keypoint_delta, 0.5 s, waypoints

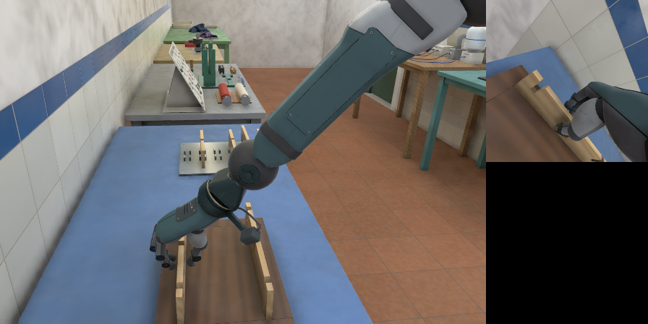R -100 437 544, -5 97 26, -99 -2 -10, 19, tips 15 30 124, 21 63 125, 3 63 125. Base. Camera 507, 1 41 91, 100 -2 0

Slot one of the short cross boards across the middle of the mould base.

R512413510505499505495500504t501498500i500503500m501503500 B500500500
